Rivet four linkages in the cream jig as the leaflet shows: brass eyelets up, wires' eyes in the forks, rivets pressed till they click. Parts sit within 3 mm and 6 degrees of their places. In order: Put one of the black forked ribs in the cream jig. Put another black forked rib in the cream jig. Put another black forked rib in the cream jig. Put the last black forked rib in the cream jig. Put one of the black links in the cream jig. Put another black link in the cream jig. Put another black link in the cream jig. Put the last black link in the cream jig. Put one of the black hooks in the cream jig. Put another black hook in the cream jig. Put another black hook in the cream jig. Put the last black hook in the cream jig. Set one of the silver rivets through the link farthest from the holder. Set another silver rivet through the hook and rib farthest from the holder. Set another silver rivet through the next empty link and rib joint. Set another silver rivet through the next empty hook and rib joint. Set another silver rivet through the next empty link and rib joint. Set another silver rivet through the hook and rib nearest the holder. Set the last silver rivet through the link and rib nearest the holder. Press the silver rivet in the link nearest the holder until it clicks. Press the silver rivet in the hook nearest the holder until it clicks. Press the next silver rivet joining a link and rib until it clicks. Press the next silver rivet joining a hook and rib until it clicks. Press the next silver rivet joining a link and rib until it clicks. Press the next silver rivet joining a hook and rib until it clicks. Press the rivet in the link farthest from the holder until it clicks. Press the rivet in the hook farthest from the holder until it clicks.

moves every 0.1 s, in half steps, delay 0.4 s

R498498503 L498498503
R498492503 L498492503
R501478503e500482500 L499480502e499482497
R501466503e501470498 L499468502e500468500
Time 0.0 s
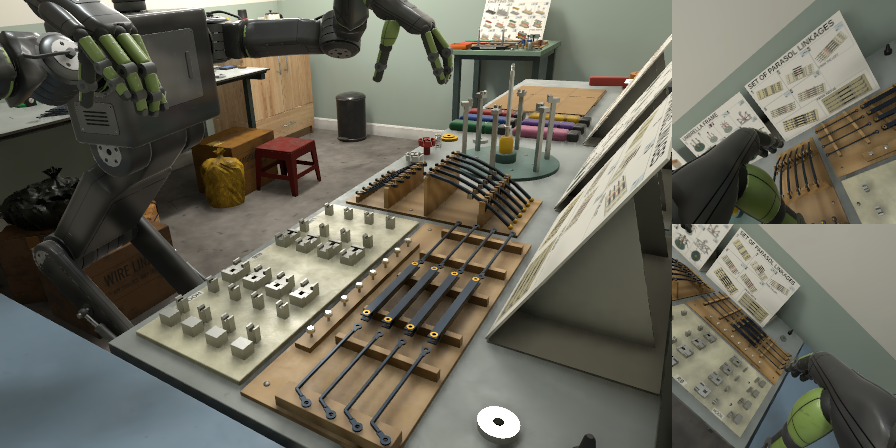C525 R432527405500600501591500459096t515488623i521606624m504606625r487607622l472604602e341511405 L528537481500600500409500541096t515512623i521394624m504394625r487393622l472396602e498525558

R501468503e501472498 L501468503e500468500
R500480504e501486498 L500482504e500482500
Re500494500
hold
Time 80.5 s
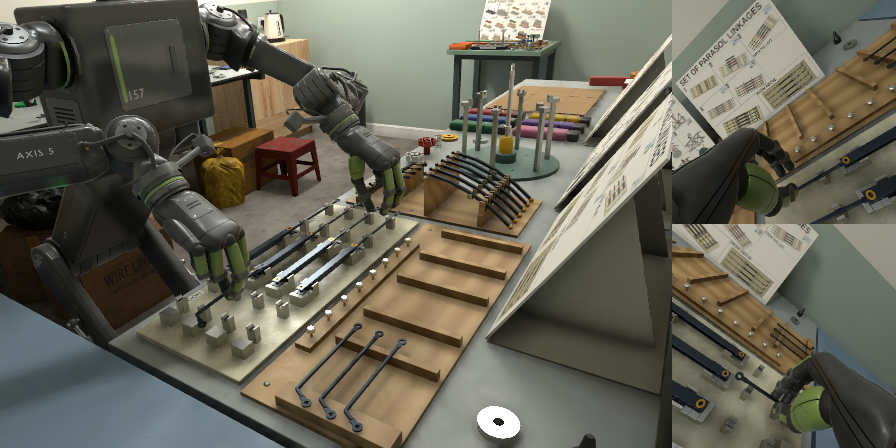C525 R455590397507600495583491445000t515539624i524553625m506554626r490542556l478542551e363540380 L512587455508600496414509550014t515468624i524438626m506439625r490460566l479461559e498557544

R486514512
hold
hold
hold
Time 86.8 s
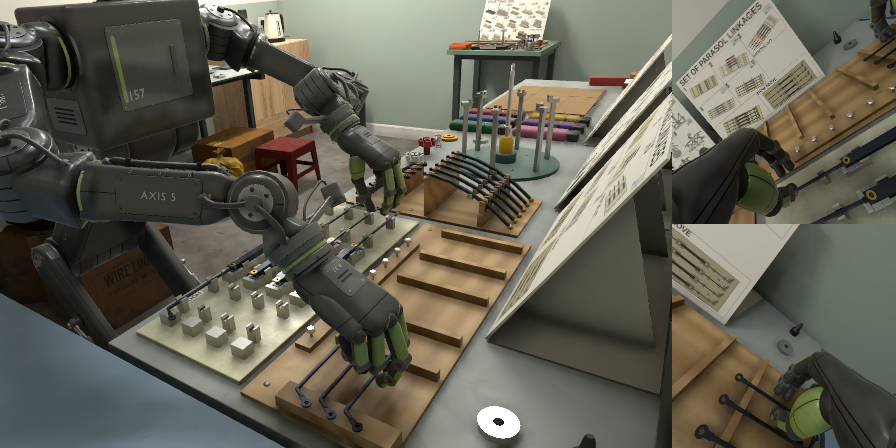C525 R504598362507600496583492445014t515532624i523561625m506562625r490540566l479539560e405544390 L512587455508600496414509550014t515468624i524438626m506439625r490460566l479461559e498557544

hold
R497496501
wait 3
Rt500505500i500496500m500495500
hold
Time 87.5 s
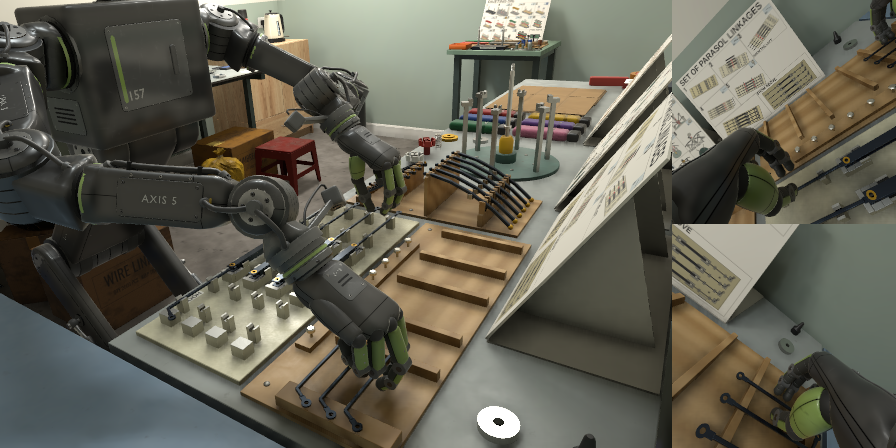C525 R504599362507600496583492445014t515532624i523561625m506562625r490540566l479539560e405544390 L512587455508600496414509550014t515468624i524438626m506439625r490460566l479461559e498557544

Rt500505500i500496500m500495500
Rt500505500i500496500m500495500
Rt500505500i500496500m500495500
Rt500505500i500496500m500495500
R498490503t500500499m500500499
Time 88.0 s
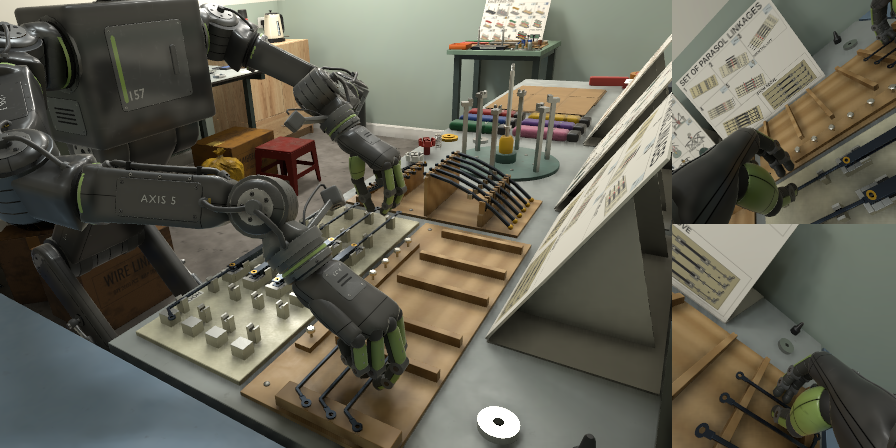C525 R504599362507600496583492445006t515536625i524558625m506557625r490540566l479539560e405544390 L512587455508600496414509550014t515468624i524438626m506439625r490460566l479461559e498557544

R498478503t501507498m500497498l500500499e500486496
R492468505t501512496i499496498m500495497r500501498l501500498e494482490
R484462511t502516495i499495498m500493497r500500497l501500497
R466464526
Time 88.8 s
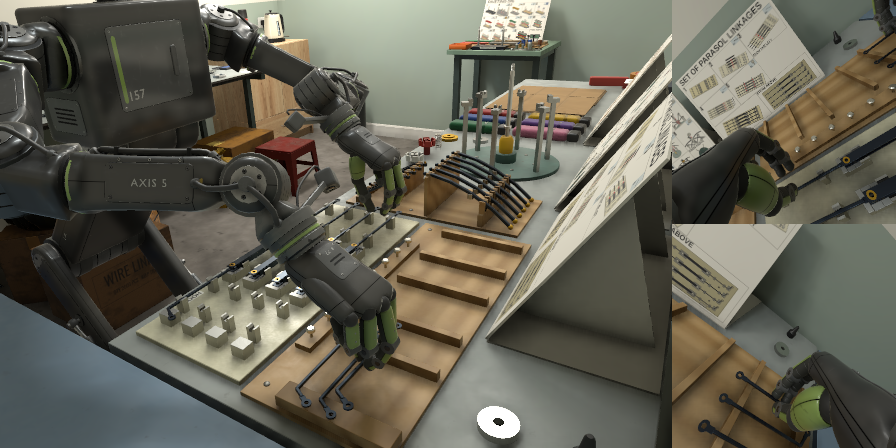C525 R502592363507600495583492445000t515540625i524555626m506554626r490540564l479539558e403541388 L512587455508600496414509550014t515468624i524438626m506439625r490460566l479461559e498557544

R419500559
R418500560r500501497l500500498
R419500561
R418498560
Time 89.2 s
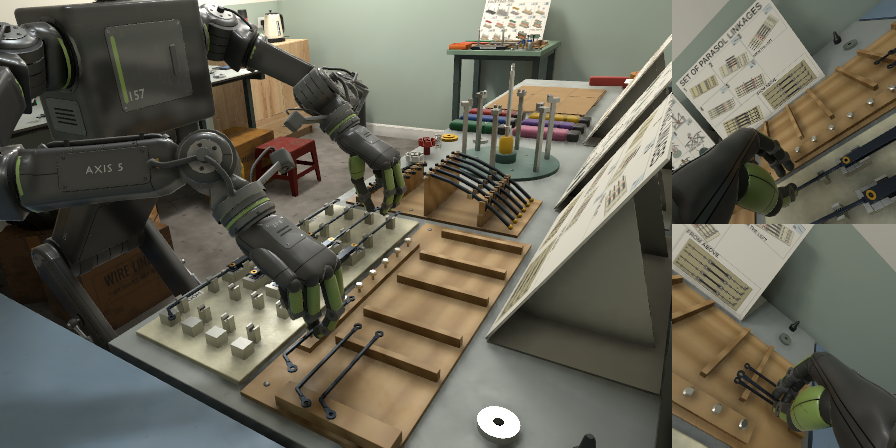C525 R486590375507600495583491445000t515540625i523555625m506554625r490540561l480539555e388542383 L512587455508600496414509550014t515468624i524438626m506439625r490460566l479461559e498557544

R419500559m499492496r499501499l500501499
R422502556e447490499
R429508553e458488500
R445514542i499494498r500501499l500501499e470496503
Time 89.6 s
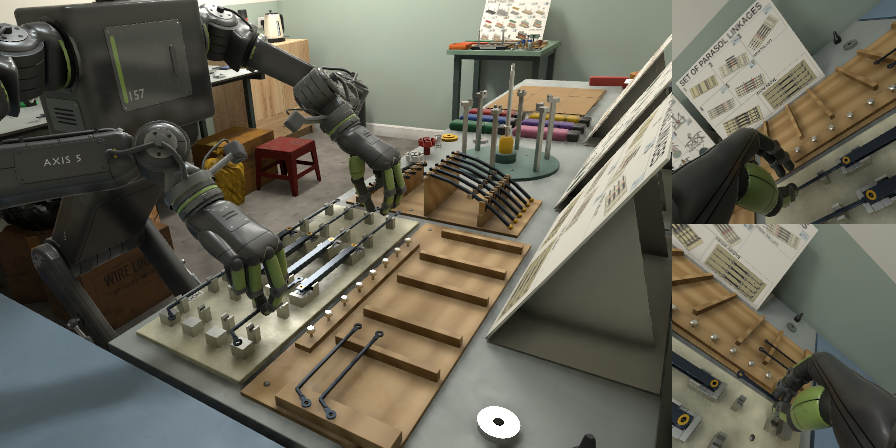C525 R469590387507600495583491445000t515540625i524555625m507554626r490541558l479539553e373541380 L512587455508600496414509550014t515468624i524438626m506439625r490460566l479461559e498557544

R466518526
R482516515
hold
hold
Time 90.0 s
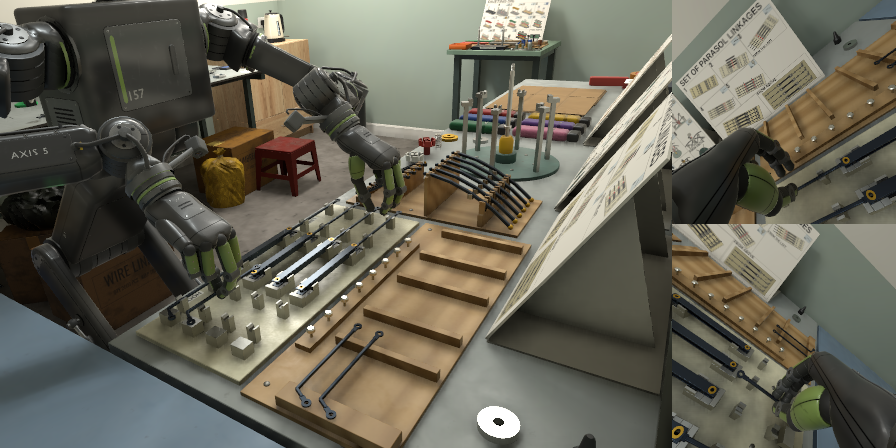C525 R453591399507600495583491445000t515540625i524555625m506554626r490541557l479540552e361539380 L512587455508600496414509550014t515468624i524438626m506439625r490460566l479461559e498557544

hold
hold
hold
R501498503
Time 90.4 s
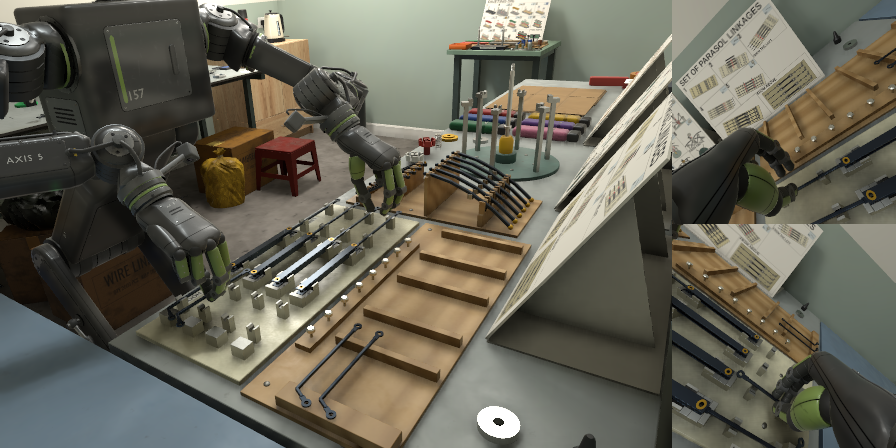C525 R450594401507600495583492445000t515540625i524555625m506554626r490542556l478541551e358540380 L512587455508600496414509550014t515468624i524438626m506439625r490460566l479461559e498557544

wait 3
R500508500500496500500
R500516500500492500500
R500518500
R501516503
R504508509
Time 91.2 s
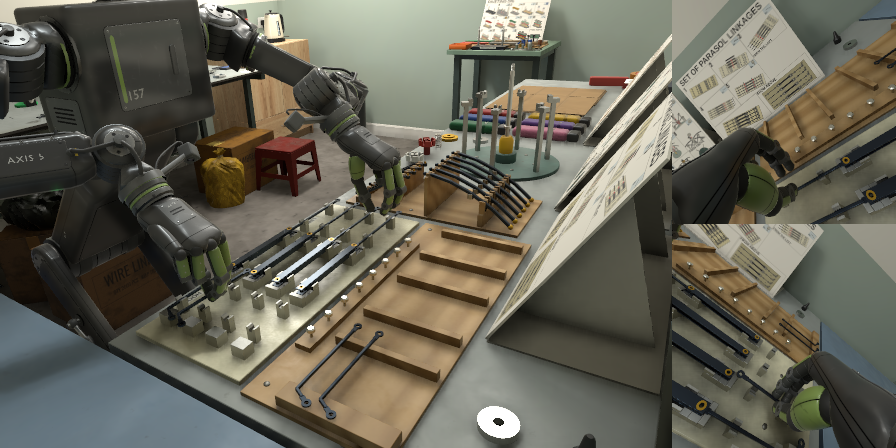C525 R450594401507600495584492446000t515540625i524555625m506554626r490542556l478541551e358540380 L512587455508600496414509550014t515468624i524438626m506439625r490460566l479461559e498557544

R507502516
R509500520
R509500517
R504500512
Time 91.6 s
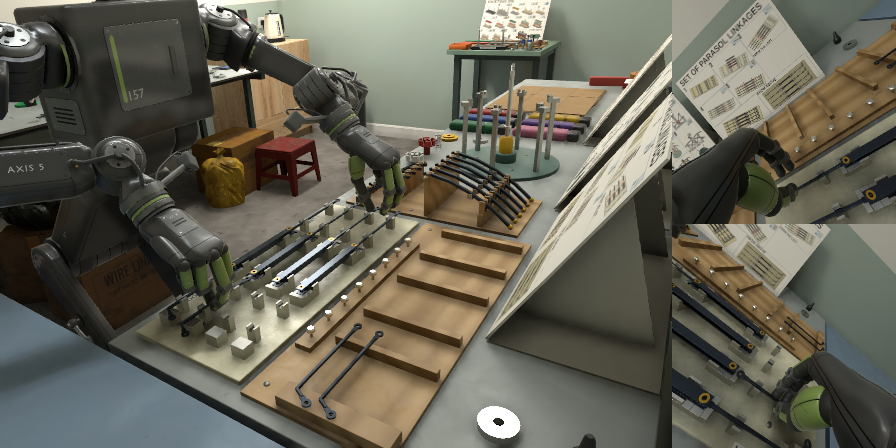C525 R450598401507600495585492448000t515540625i524554625m506554625r490542556l478541551e358541381 L512587455508600496414509550014t515468624i524438626m506439625r490460566l479461559e498557544

hold
hold
hold
Rt501507498i499497499m500497499l500501500
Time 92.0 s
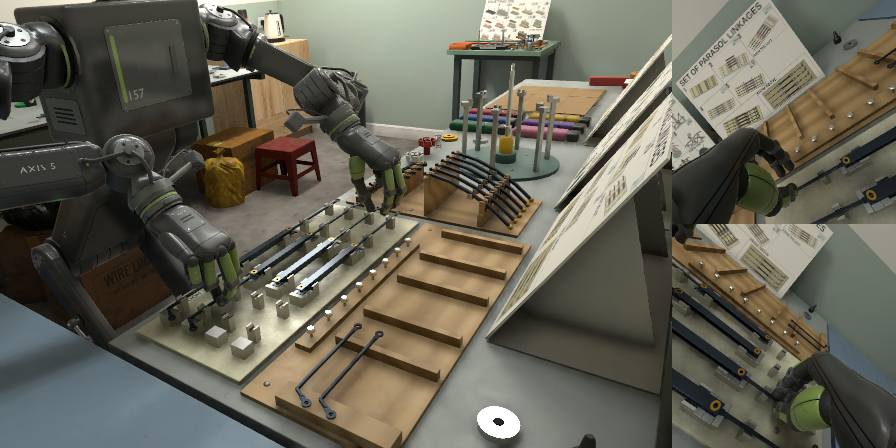C525 R452598404507600495585492449000t515540625i524554625m506554625r490542556l478541551e361543381 L512587455508600496414509550014t515468624i524438626m506439625r490460566l479461559e498557544

Rt500501500i500499500m500499500l500500501
Rt500498500i500502500m500502500l500499500
Rt500496500i500504500m500504500l500499500
Rt500493499i500508499m500508499r500499502l500500501
Ri500507500r500499504l501500502
Ri500503500m500504500l501499505
Rt500499500r500499506l501499503
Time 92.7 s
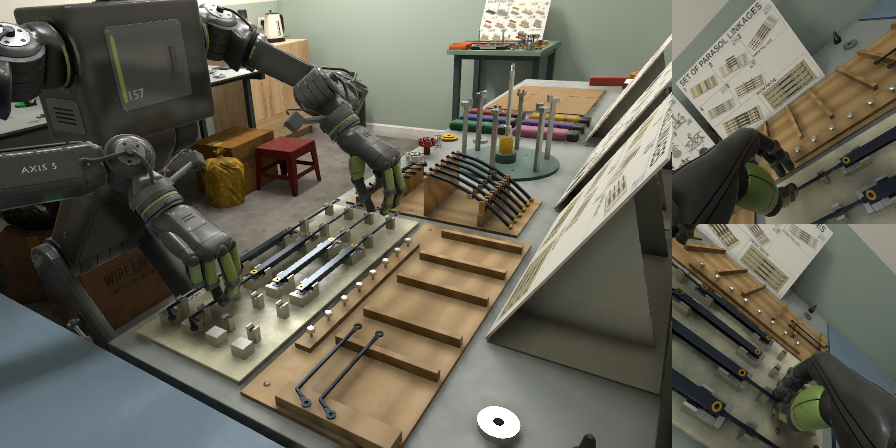C525 R452598404507600495585492448001t515538625i524555626m507555626r490542556l478541552e361543381 L512587455508600496414509550014t515468624i524438626m506439625r490460566l479461559e498557544

R501492503m500499500
R501480503r500499505l500500502
R507468497r500500502
R516464489r500500502
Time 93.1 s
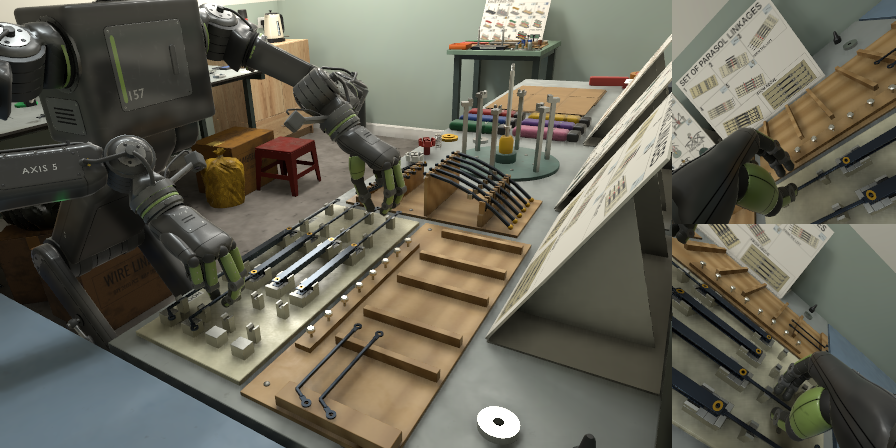C525 R452599404507600495585492448015t515532624i524563625m507562625r490541560l478540554e361544381 L512587455508600496414509550014t515468624i524438626m506439625r490460566l479461559e498557544

R534468474l501500502
R554478456500502500500
R569486443
R576492438500502500500l500500501e554498499
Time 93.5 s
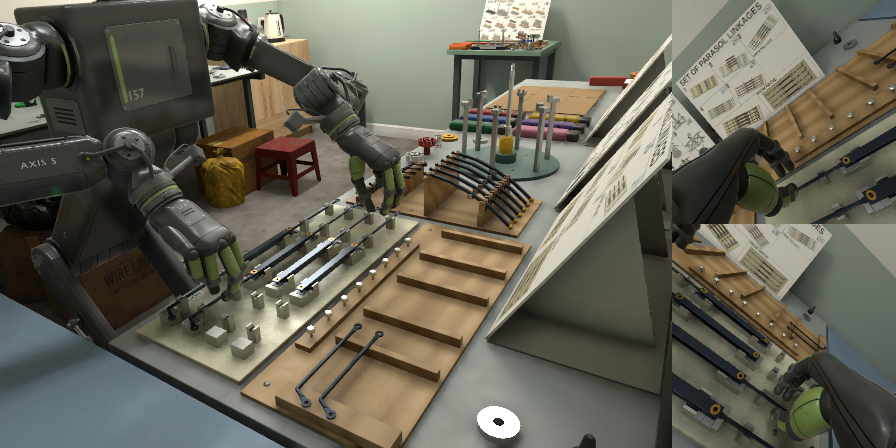C525 R453595404507600495585492448014t515532624i524562625m507561625r490540565l478539557e361542381 L512587455508600496414509550014t515468624i524438626m506439625r490460566l479461559e498557544

R577496437e557498502
R577498437498502499500e560500505
R576498438
R576498438498502499500
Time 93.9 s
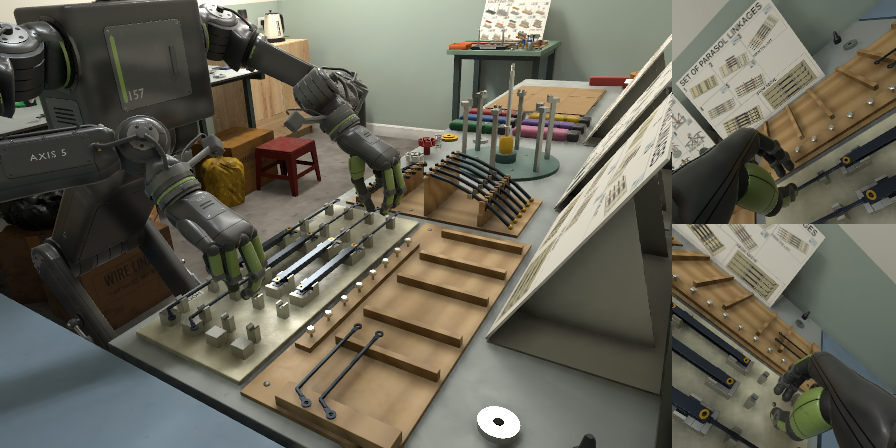C525 R464590395507600496585492448014t515532624i524562625m507561625r490540566l479539559e368541380 L512587455508600496414509550014t515468624i524438626m506439625r490460566l479461559e498557544

R574500439
R568504445498502499500
R553508457
R535512472
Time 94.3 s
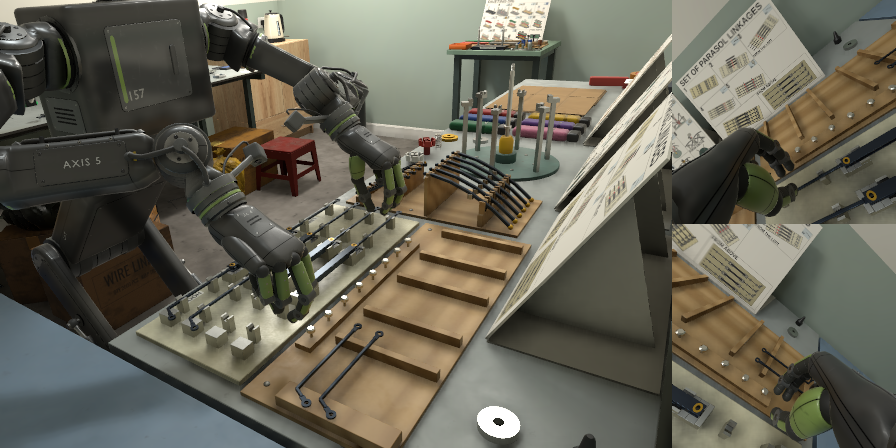C525 R481590380506600496584492447014t515532624i524562625m507561625r490540566l479539559e381541381 L512587455508600496414509550014t515468624i524438626m506439625r490460566l479461559e498557544

R515512486498502499500
R505506496
hold
hold
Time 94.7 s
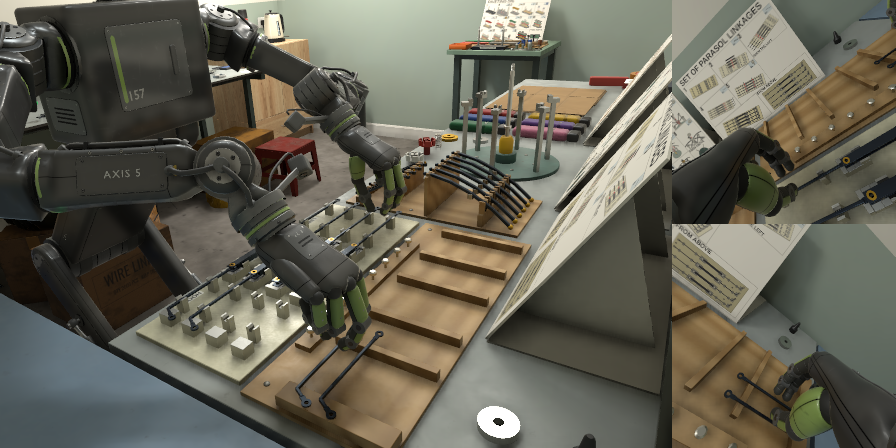C525 R495592368506600496584493446014t515532624i524562625m507561625r490540566l479539559e395542385 L512587455508600496414509550014t515468624i524438626m506439625r490460566l479461559e498557544

R499512502
R497526501
R498526503
R499516502
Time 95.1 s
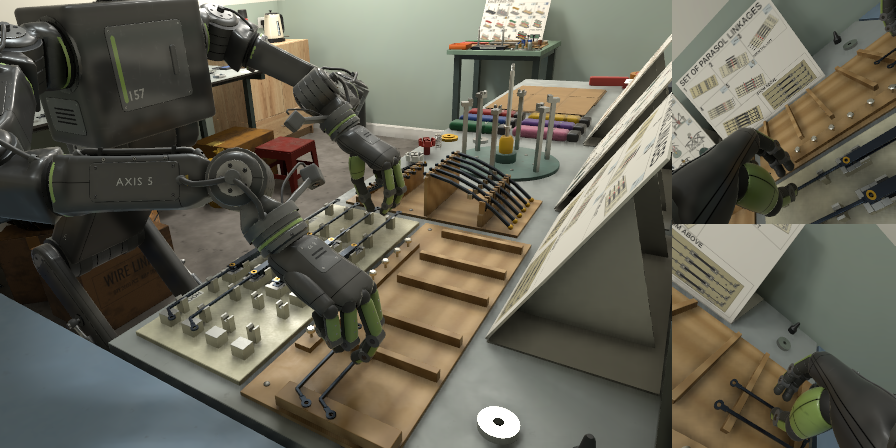C525 R497593366506600495583492445014t515532624i524562625m507561625r490540566l479539559e397542386 L512587455508600496414509550014t515468624i524438626m506439625r490460566l479461559e498557544

R499508502e502498501
hold
hold
hold
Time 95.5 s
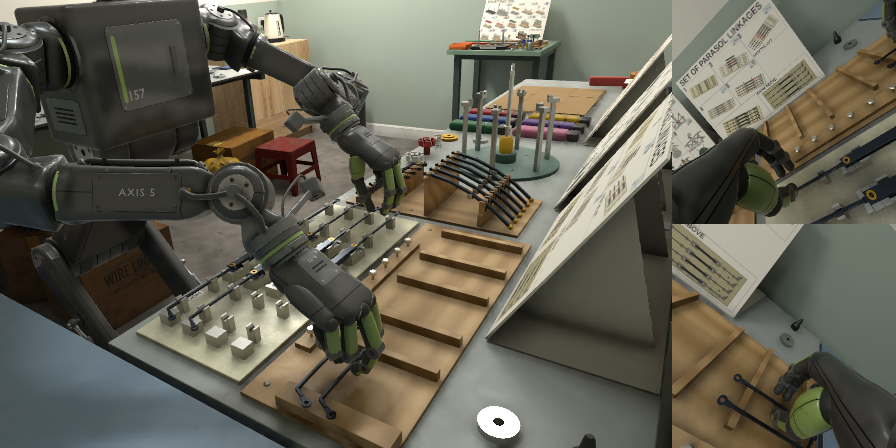C525 R497598366506600495583492445014t515532624i524562625m507561625r490540566l479539559e397544387 L512587455508600496414509550014t515468624i524438626m506439625r490460566l479461559e498557544

Rt500505500i500496500m500495500
hold
Ri500496500m500495500
Rt500504500i500495500m500495500
Rt500504500m500495500
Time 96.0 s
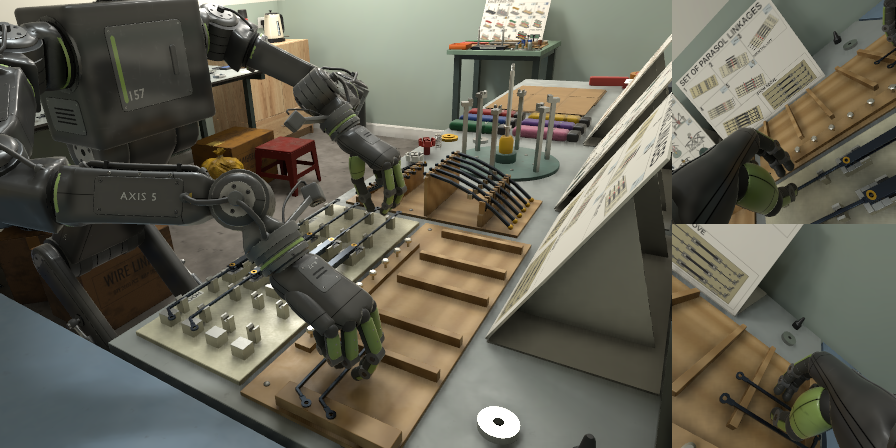C525 R497599366507600495583492445014t515532624i524562625m507561625r490540566l479539559e397544387 L512587455508600496414509550014t515468624i524438626m506439625r490460566l479461559e498557544

Rt500504500i500495500m500495500
Rt500501500i500496500m500499500
Rt501506498i499498499m499497498r500500499
Rt501511496i498497498m499495497r500500497l500500498
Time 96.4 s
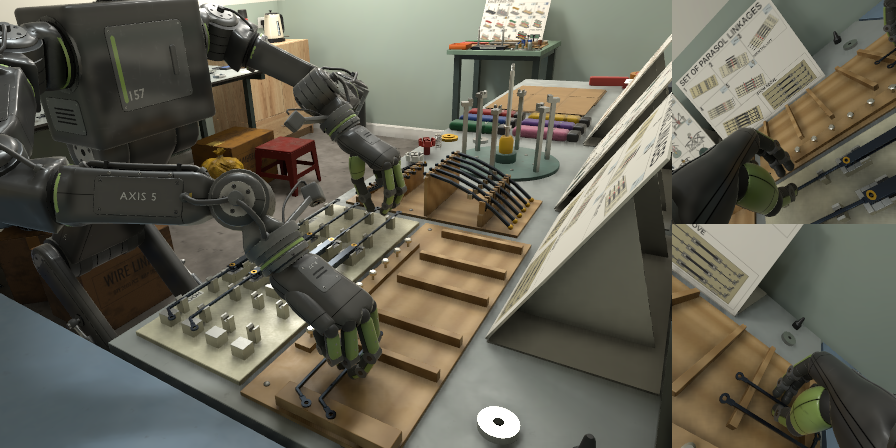C525 R497599366507600495583492445004t515537624i524557625m507556625r490540566l479539559e397544387 L512587455508600496414509550014t515468624i524438626m506439625r490460566l479461559e498557544

Rt501515494i498495497m499494496l501500497
R499490502t501513495r500500497
R499478502i499493498m500493497r500500497l501501497
R493466508r500500497
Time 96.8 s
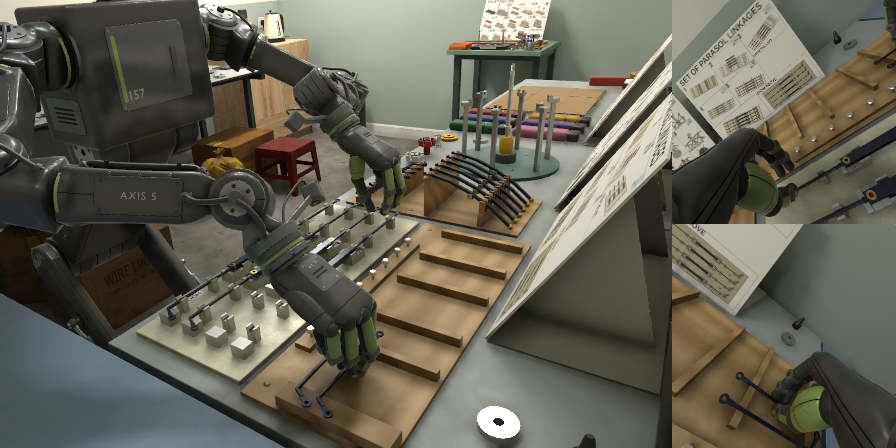C525 R497599366507600495583492445001t515537625i524554626m507554626r490540566l479539559e397544387 L512587455508600496414509550014t515468624i524438626m506439625r490460566l479461559e498557544

R484462516r500500497l500500498
R465466528r500500497l500500498
R441474544
R425486555t501513496r500501498l500501498
